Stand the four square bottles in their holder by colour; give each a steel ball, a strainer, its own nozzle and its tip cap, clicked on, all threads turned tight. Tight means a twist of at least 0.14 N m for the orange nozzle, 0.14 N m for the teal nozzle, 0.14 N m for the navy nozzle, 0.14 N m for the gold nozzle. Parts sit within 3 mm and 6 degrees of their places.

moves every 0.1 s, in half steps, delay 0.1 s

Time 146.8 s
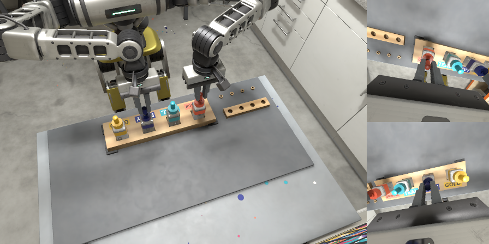C559 R473659356507597479405500468014e397599363 L516659369500600500405500468014e561607426

R500506500 L500506500
R500504500500500500510 L500504500500502500510
R500504500500500500509 L500504500500502500509
hold
L500500500
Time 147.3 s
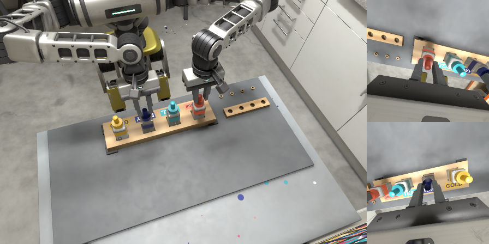C559 R473661356508597479405500468024e397599362 L516661369500600499405500469023e561607426

R500496500502500502500 L500498502
R500488500513500505500 L500488502
R500478500525500507500 L499478504
R500474502529500508500 L499474504
R499476504525500509500 L499476504502500500500
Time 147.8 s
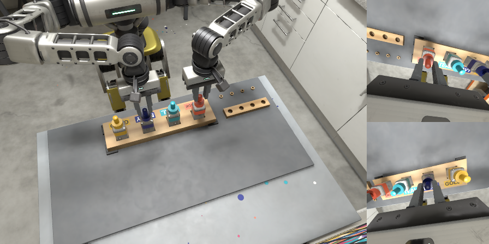C559 R473658356504599488405500468023e398600362 L516658370500600499405500469023e561606426

R500486502515500505500 L500486502
R500496500
hold
R500502500500500500477 L500500500500500500477
hold
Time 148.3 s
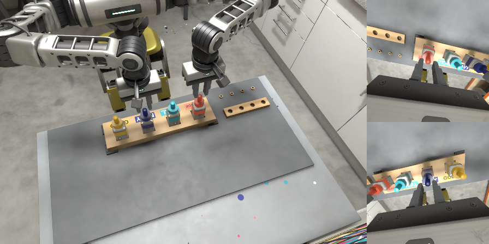C559 R472655356500600500405501468019e400601362 L515655370500600500405500469022e561605426

R500500500
hold
R500500500
R500506500 L500506500
R500514500 L500512500
R500520498 L500520500
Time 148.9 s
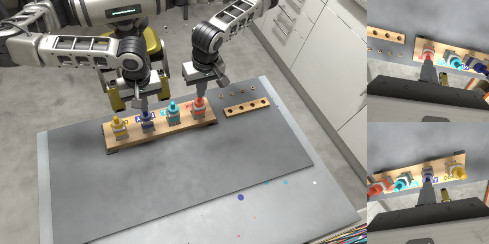C559 R472656356500600500405501468000e400601362 L515656370500600500405500469000e561605426

R500524500 L500522500
R500532500 L502532500
R498540498 L502538500
R498540498 L502538500
hold
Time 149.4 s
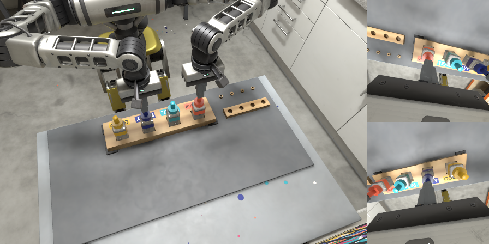C559 R472656357502600499405502469000e400602362 L515657370500600498405499469000e561606426

hold
R500518498 L502518500
R500498498 L502498500
R500482498 L502480498
R497464503 L499464504
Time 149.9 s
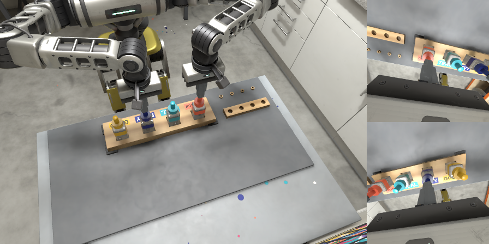C559 R472655356500600501405500468000e400601362 L516655370500600500405500469000e561605426

R490446520 L493446521e499470514
R480438537500500500540 L489440541500500500540
R468444554500500500540e472460516 L485444562500498500540
R461458565500500500540 L480458575500500500540
R467474556500500500540 L484474564500500500540
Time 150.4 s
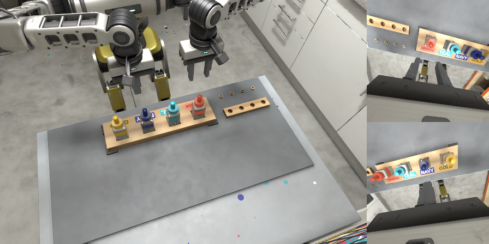C559 R467642365500600500405500468000e396594365 L513642380500600500405500468051e562600431

R478486536500500502540 L489486541
R490496516502500502540 L496496518
R497500505502500500540
R500502500500500500540
hold
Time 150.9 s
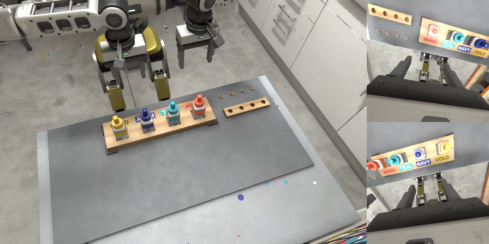C559 R463639372500600500405500469080e391591366 L511639388500600500405500468080e563598436

hold
hold
hold
hold
hold
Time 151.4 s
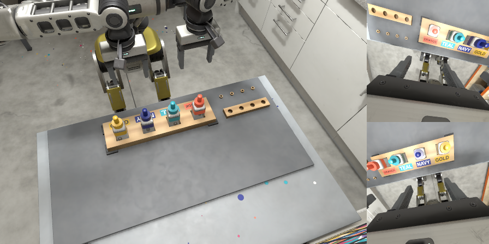C559 R463640372500600500405500468080e392591366 L511640388500600500405500468080e563598436

hold
hold
hold
hold
hold
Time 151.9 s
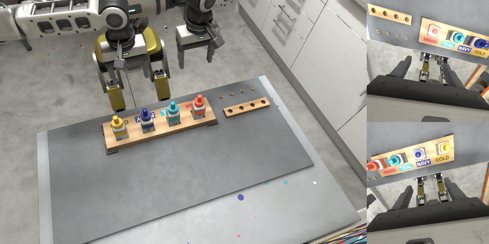C559 R463640372500600500405500468080e392591366 L511640388500600500405500468080e563598436

done
